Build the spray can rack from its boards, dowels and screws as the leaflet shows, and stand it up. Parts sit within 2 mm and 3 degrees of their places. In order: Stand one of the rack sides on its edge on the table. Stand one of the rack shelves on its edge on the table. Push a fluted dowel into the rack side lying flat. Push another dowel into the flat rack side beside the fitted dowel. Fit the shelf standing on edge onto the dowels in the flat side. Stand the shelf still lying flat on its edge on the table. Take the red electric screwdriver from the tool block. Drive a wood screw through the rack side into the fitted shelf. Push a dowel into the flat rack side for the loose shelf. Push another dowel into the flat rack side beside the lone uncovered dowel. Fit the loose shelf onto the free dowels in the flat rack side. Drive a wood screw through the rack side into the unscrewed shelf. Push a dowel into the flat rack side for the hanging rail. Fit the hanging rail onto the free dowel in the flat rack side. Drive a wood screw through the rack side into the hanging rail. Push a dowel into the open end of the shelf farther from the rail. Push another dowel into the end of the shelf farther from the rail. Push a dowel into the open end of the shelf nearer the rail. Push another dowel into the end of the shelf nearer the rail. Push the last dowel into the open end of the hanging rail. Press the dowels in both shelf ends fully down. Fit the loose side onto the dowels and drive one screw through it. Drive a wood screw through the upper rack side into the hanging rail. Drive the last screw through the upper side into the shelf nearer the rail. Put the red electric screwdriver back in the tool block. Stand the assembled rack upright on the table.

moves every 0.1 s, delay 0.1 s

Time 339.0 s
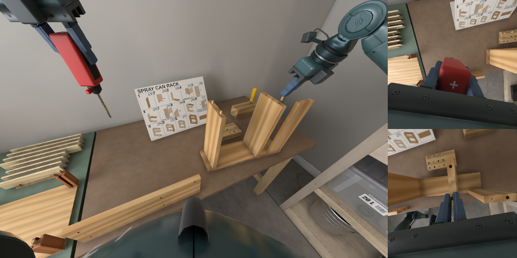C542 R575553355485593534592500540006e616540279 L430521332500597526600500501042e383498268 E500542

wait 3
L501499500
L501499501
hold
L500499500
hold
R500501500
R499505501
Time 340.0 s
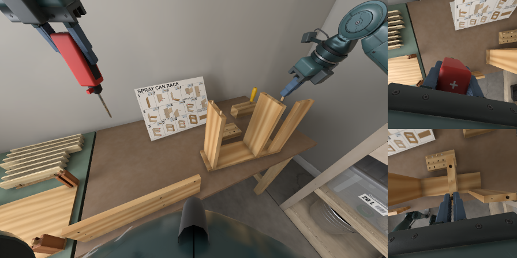C542 R575553355485593534592500540006e616540279 L431522333500597526600500501042e383498268 E500542

R498510501
R499512501
R500511500
hold
R500503500500500500510
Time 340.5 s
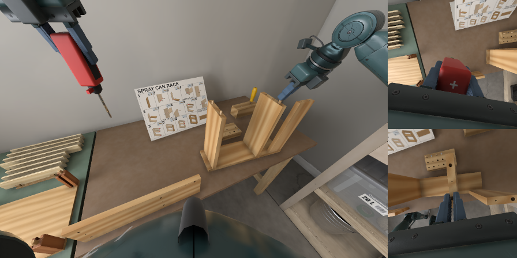C542 R575557355485593534592500540006e616542279 L431521332500597526600500501042e383498268 E500542

R500503500499500500507
hold
hold
R500498500
R500492500
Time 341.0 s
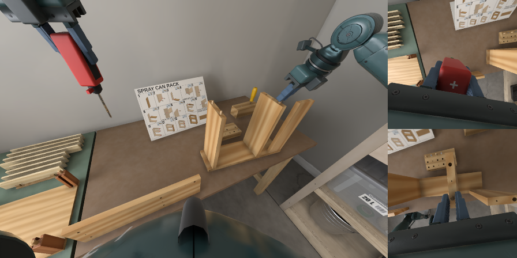C542 R575558355485593534592500540013e616542278 L431521332500597526600500501042e383498268 E500542

R500486500
R500488500
hold
hold
R500500499500500500487
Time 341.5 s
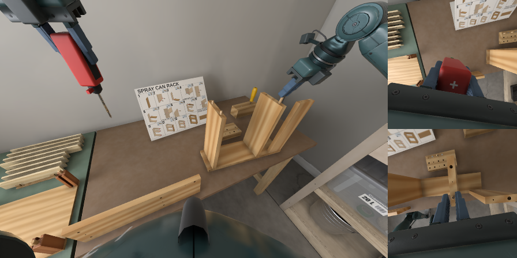C542 R575554355485593534592500540013e616540280 L431521332500597526600500501042e383498268 E500542

R500500499
hold
hold
R501501500
R501507500
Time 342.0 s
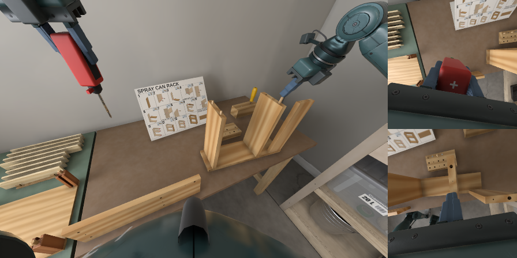C542 R575554355485593534592500540000e616540280 L431521332500597526600500501042e383498268 E500542

R500513500
R500516500
R500520500
R500524500
R500527501
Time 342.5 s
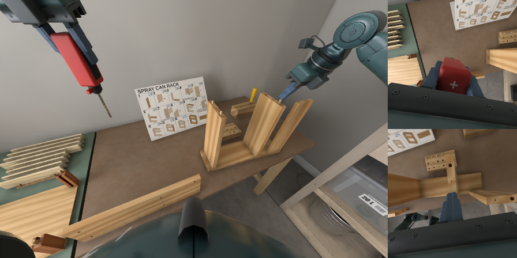C542 R575557355485592536592500540000e617542278 L431522333500597526600500501042e383498269 E500542

R500525501
R500523501
hold
R500522501496499499500
R499522501
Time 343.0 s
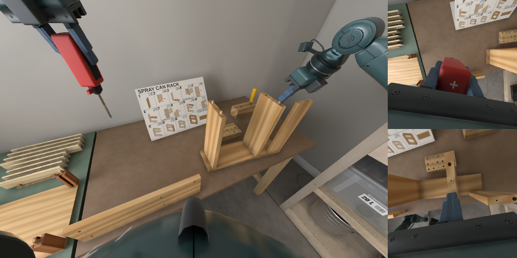C542 R575558356484591538592499540000e618543278 L431522333500597526600500501042e383499269 E500542

R499521502
R499513502
R499504502
R499495502
R499487502
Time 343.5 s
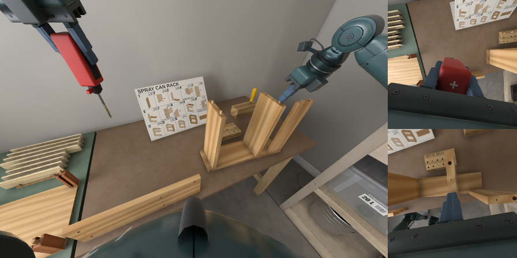C542 R575558355485593535592500540000e617543278 L431521333500597526600500501042e383498268 E500542

R499487501
hold
R500499500
hold
B501500500
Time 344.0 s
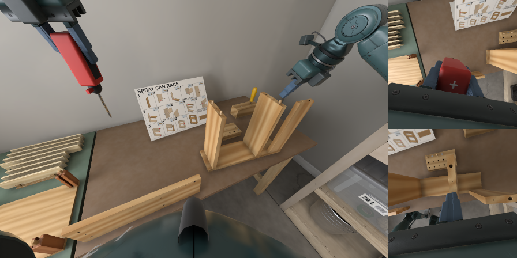C542 R575555355485593534591500540000e616541279 L431521332500597526600500501042e383498268 E500542

B507504499
B517509499
B523513499
B519511499
hold
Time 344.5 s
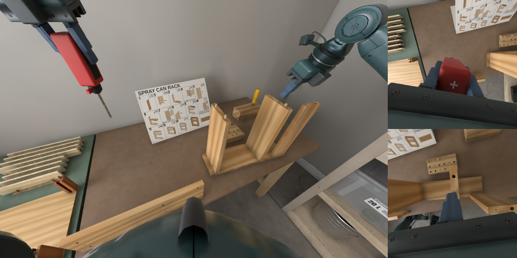C542 R575555355485593534591500540000e616541278 L431522332500597525600500501042e384498267 E500542

hold
hold
hold
hold
hold
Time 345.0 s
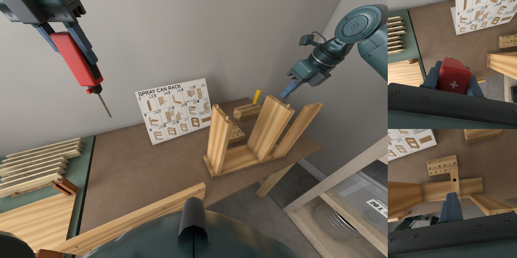C542 R575555355485593534592500540000e616541279 L431521332500597526600500501042e383498268 E500542

hold
hold
hold
R494495507500501500519
R486489515500503500500
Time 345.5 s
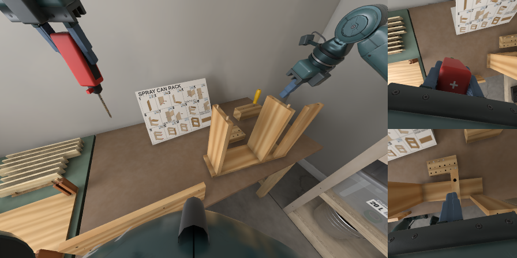C542 R575555355485593534592500540000e616541279 L431521332500597526600500501042e383498268 E500542

R477483526500505500500
R471481533500507500500
R470487534500508500500
R473498530500508500500
R478514525500508500500
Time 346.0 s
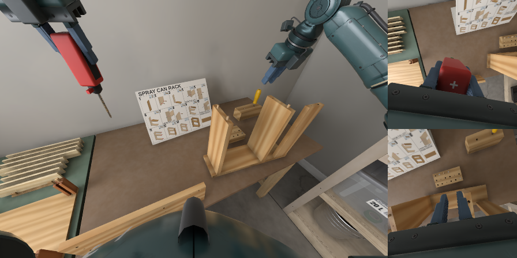C542 R561548371489593535596500529019e599535296 L431522332500597526600500501042e383498268 E500542

R482528520501508500500
R486541516501507500500
R488550513500507500500
R489553512500507500500e495521502
R489554511501507500500
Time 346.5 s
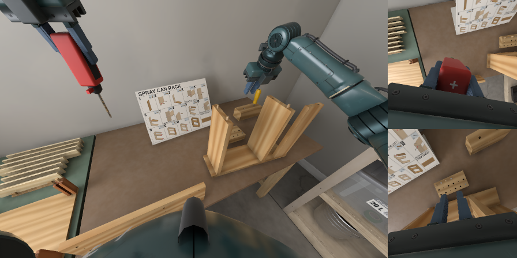C542 R553566379493593536599500517019e594542299 L431521332500597526600500501042e383498268 E500542

R489553511501507500500
R489553511500507500500
R489554512500507500500
R489553512500507500500
R489553511500507500500
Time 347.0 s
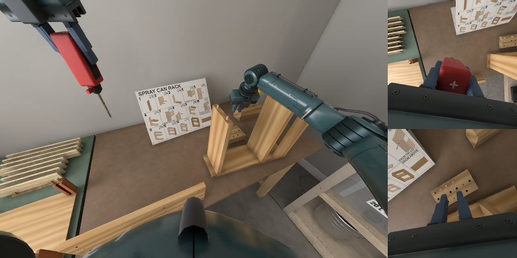C542 R547594385498593537600500504019e588553301 L431521332500597526600500501042e383498268 E500542

R490551511501507499500e479518504
R490548510501506499500e479514504
R492540509501506500500e479513504
R493533507500505500500
R495525505500504500500
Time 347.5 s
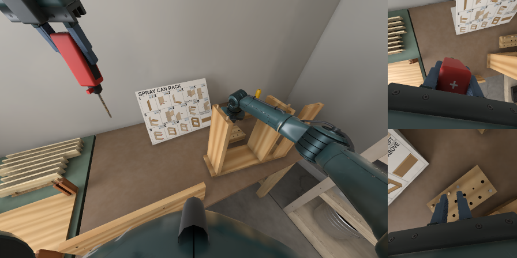C542 R542618390503593537600500492019e577562303 L431521332500597526600500501042e383498268 E500542

R496517504
R498510502
R499505501
R501502500500501500500
hold
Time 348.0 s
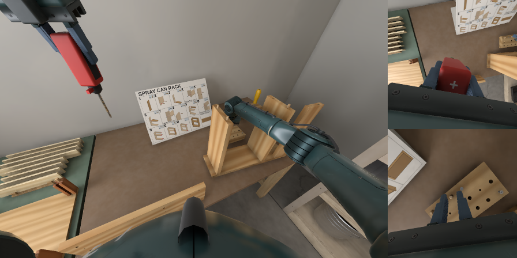C542 R541625392504593537599500490019e571565304 L431521332500597526600500501042e383498268 E500542

hold
R498505501
R496511501501499501500
R496513501
R499511500
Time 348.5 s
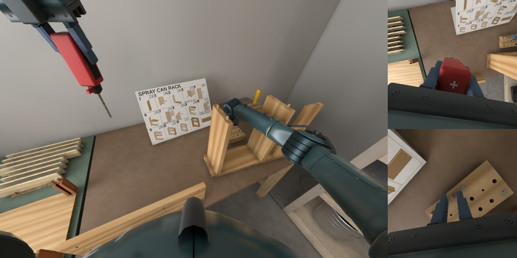C542 R540628392503593538599501490019e570566304 L431521332500597526600500501042e383498268 E500542

R500506500
hold
hold
R500500500500500500481
hold
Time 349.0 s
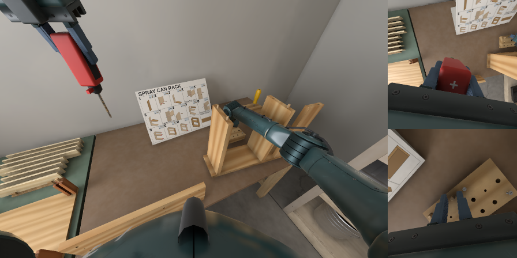C542 R540630392503593538599501490013e569568304 L431521332500597526600500501042e383498268 E500542

hold
hold
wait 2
R500493500
R500486499
R502474499
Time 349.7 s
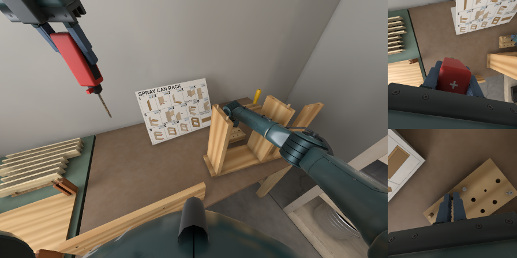C542 R539629392503593538599501490006e569567304 L431521332500597526600500501042e383498268 E500542

R503465498
R506455495
R509451492e522479501
R512447491
R511447491
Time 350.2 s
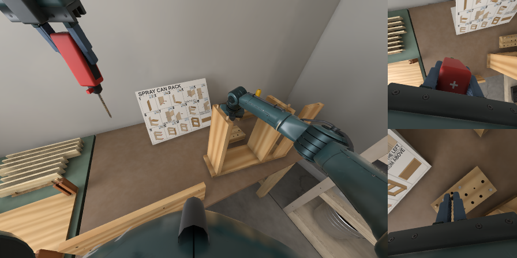C542 R543608390503592538599501490006e580558304 L431521332500597526600500501042e383498268 E500542

R511447491
R511447491
R512447491499501500500
R511447491
R511447491e508472499
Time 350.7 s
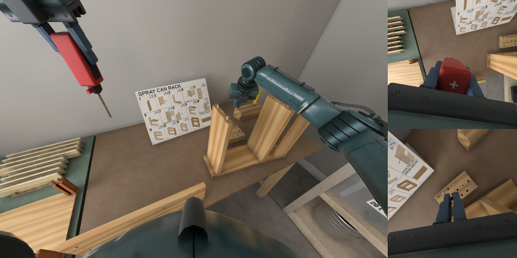C542 R548583386503593538599500490006e586550303 L431521332500597526600500501042e383498268 E500542

R511447491
R512446491
R512449491
R514455489
R517465486
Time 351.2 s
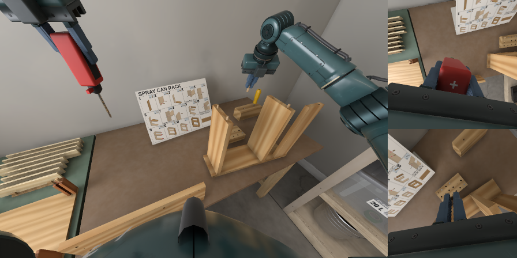C542 R554555381504593537599500489006e589536302 L431521332500597526600500501042e383498268 E500542

R522481482
R526495479
R528509478
R528515478
R523517481
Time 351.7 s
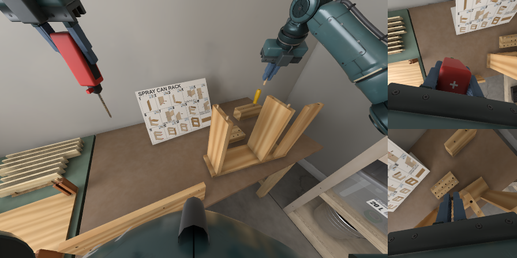C542 R566547372504592538599500489006e598535296 L431521332500597526600500501042e383498268 E500542

R518513485
R512509490
R508506494
hold
hold
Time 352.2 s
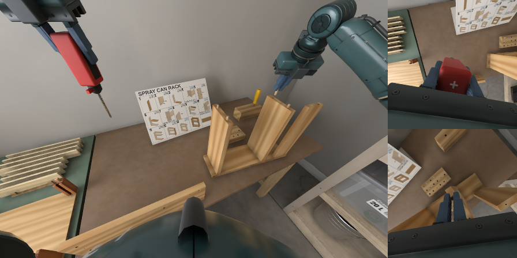C542 R574553365504593537599500489006e607539289 L431521332500597526600500501042e383498268 E500542

hold
R499505500
R498510501e502502498
R499512501e503501497
R499510500e502502498
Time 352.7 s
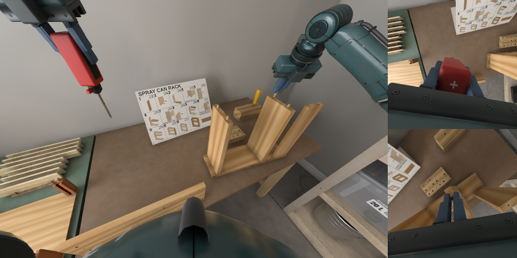C542 R574556365504593537599500489006e608540288 L431521332500597526600500501042e383498268 E500542

hold
R500504500500500500510
R501503501499500500507
hold
hold
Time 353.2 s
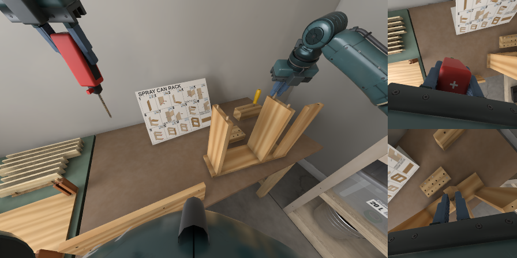C542 R574558365504593537599500489013e609541288 L431522332500597526600500501042e383498268 E500542

R499498499
R500492499
R500486499
R500488499
hold
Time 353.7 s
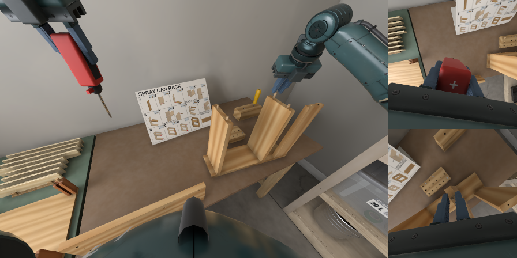C542 R574554365504593537599500489013e608540288 L431522332500597526600500501042e383498268 E500542

hold
R501500500500500500487
hold
hold
hold
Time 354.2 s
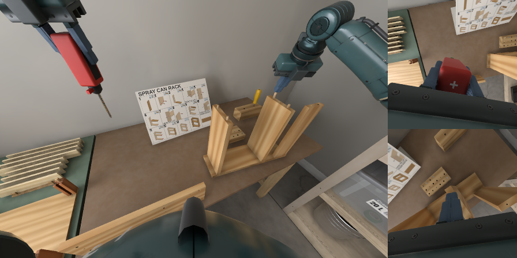C542 R574554365504593537599500489000e608539289 L431522332500597526600500501042e383498268 E500542

R500501500
R500506500
R500513500
R500516500
R500521500
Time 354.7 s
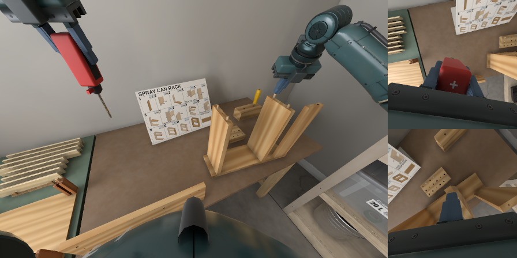C542 R574556365504592538599500489000e608540288 L431522333500597526600500501042e383498269 E500542

R500524500
R500527500
R501526500
hold
hold
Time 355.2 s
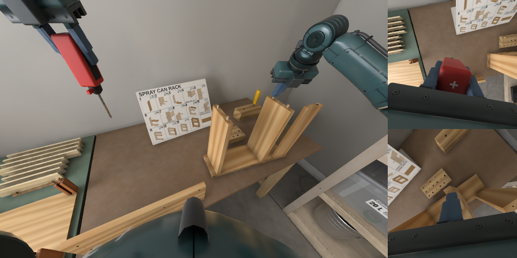C542 R574558365504591541599501489000e610542288 L431522333500597526600500501042e383499269 E500542

R500524501
R501525501
hold
hold
hold
R501517502
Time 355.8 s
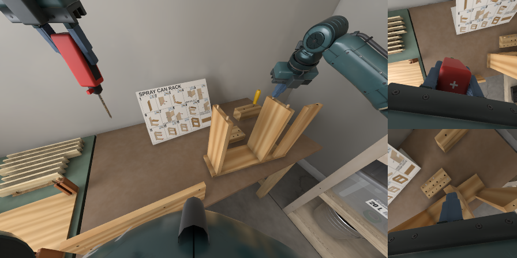C541 R574559365504591541599501489000e610543287 L431522333500596526600500501042e383499269 E500542

R501509502496499500519
R498496501
R491484499498497500500
R474478492499491500500
R460486486500486500500
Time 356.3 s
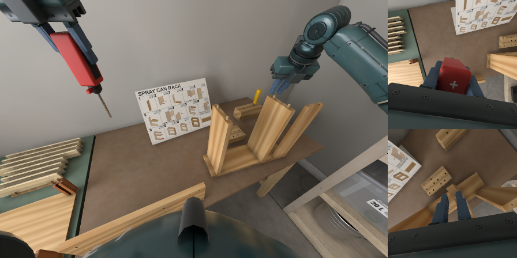C542 R571554363503593538600500492019e608541288 L431521332500597526600500501042e383498268 E500542

R459506493500483500500
R466526504500483500500e492510507
R472540513500483500500e492516506
R475547517500483500500e491518506
R477550519500483500500
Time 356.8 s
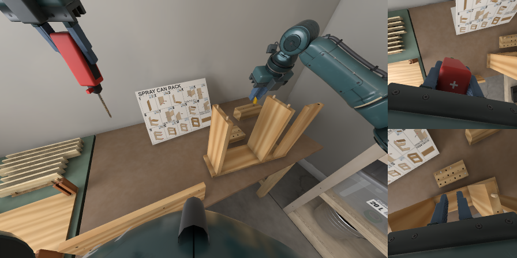C542 R553564364492593537598500522019e603544292 L431521332500597526600500501042e383498268 E500542

R477551519500483500500
R477550519500483500500
R477550519500483500500
R477550519501483500500
R477550518501483500500
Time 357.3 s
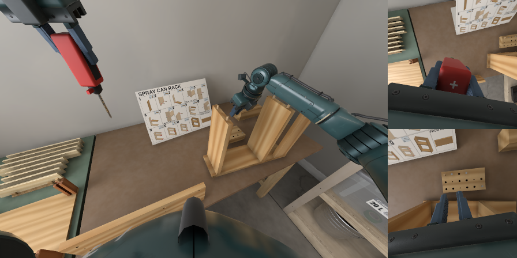C542 R541590374481593532586500551019e595555297 L431522332500597526600500501042e383498268 E500542

R478549518501484500500
R478548518500484500500
R480545516500485500500
R482540514500487500500
R486532512501489500500
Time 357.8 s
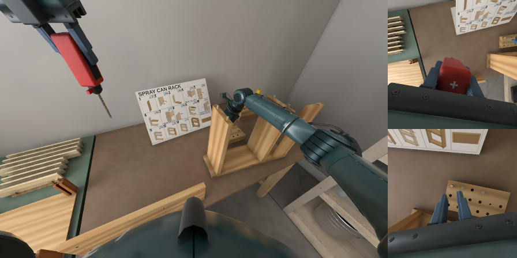C542 R528617384472593524567500575019e577565302 L431522332500597526600500501042e383498268 E500542

R488524510501491500500
R492516507501494500500
R495510504500497500500
hold
hold
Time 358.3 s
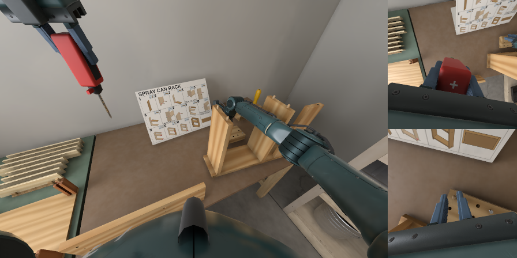C542 R524625387470593522559500581019e568566304 L431522332500597526600500501042e383498268 E500542

hold
hold
R501506499
R502512499
R502515499
R501512499
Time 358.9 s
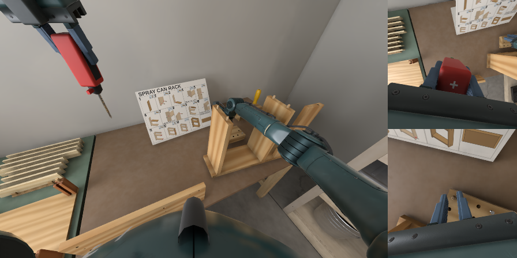C542 R525627387470593522559500581019e567567304 L431522332500597526600500501042e383499268 E500542

R500507499
hold
R500500500
R500500500500500500481
hold
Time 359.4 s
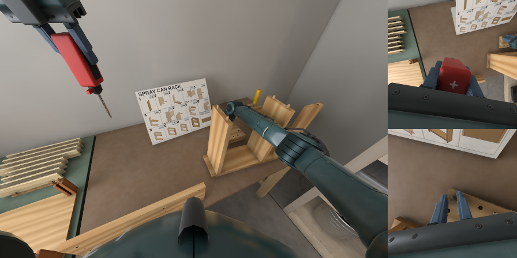C542 R525631386470593522559500581019e566568304 L431522332500597526600500501042e383499268 E500542

R500500500
hold
hold
hold
R500493500
R500484500
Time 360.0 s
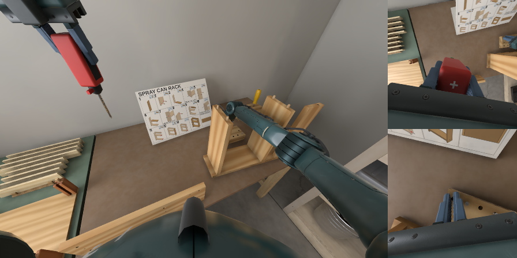C542 R525630386470593522559500581006e566568304 L431522332500597526600500501042e383498268 E500542

R501471500e514487502
R501461500
R500451500
R499445500
R500442500
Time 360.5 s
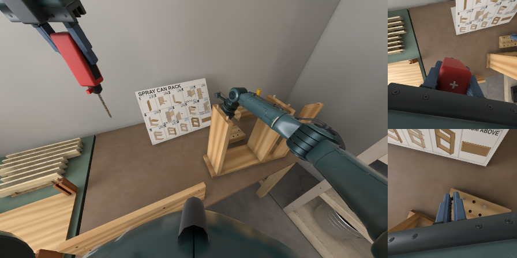C542 R525612386470593522559500581006e572562305 L431521332500597526600500501042e383498268 E500542

R499441500
R500442500
R500442500
R500442500e497467504
R500443500
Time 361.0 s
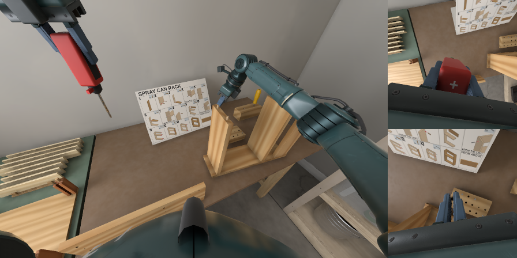C542 R525581386470593522559500581006e573549308 L431521332500597526600500501042e383498268 E500542

R504446498
R509453494
R518461490500500501500
R526469486
R535480480
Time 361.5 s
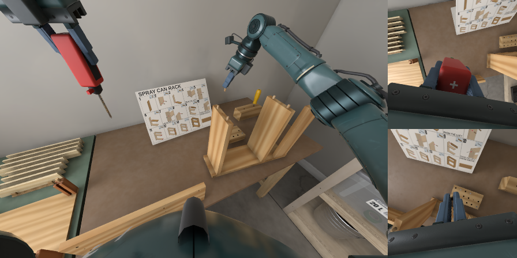C542 R530557383470593522559500581006e574535308 L431522332500597526600500501042e383499268 E500542

R542487476
R548494473e545505479
R550496472
R550497471
R550497470
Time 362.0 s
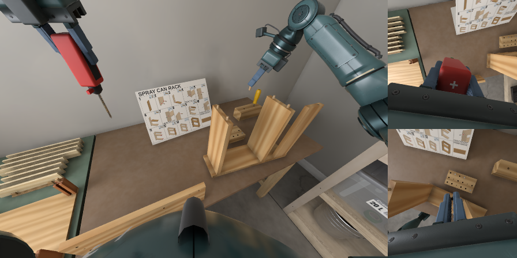C542 R556551369470593522559500581006e599537296 L431522332500597526600500501042e383498268 E500542

R550496471
R551497471
R551496471
R550497472
R550497474
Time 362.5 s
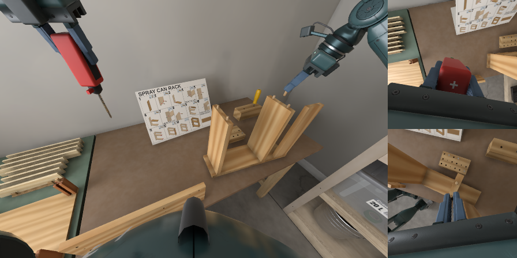C542 R583550354470593522559500581006e615540281 L431522332500597526600500501042e383498268 E500542

R549499478
R546504489e512497482
R541508500
R533509508
R525509510500500499500
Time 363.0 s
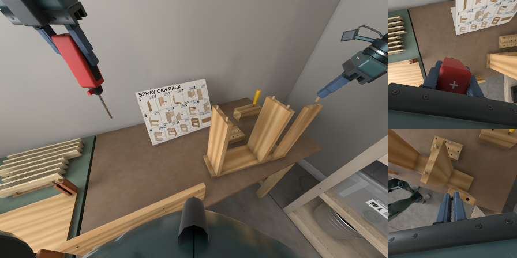C542 R603552350469593522559501581006e620540273 L431522332500597526600500501042e383499268 E500542

R517506508
R511504505
R505502502
hold
hold
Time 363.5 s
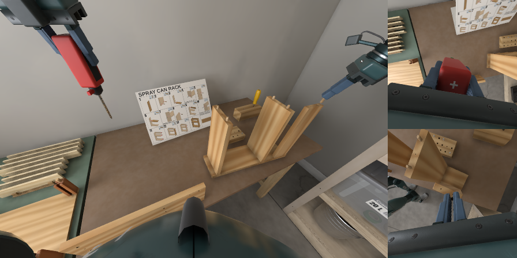C542 R610554353470593522559500581006e619539275 L431522332500597526600500501042e383499268 E500542

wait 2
R499505501
R499510502
R499512502
R500510501
hold
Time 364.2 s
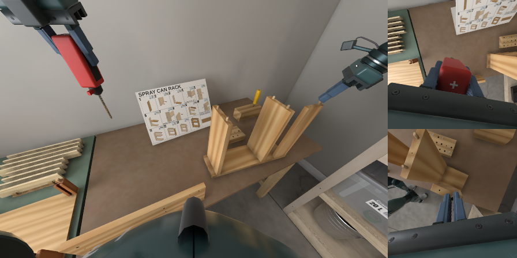C542 R609558353470593522559500581006e619541274 L431522332500597526600500501042e383499268 E500542

R500503500500500500510
R500503500500500500507
hold
hold
R500498499
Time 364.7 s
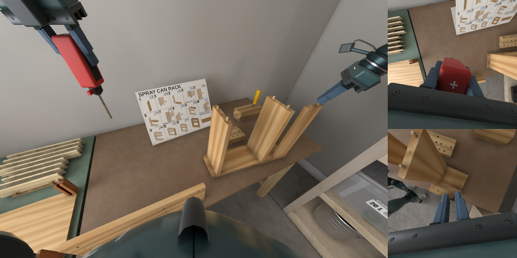C542 R609559353470593522559500581013e619541274 L431522332500597526600500501042e383499268 E500542

R501491500
R501485500
R500488500
R500495500
hold
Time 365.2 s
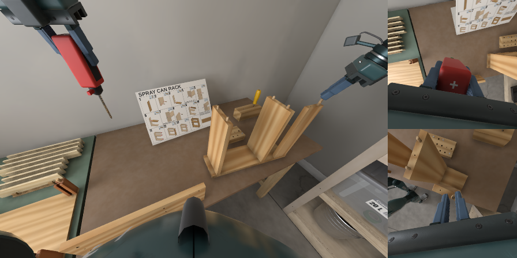C542 R610555353470593522559500581013e619540275 L431522332500597526600500501042e383499268 E500542

R500500500500500500487
R500500499
hold
hold
R500501500
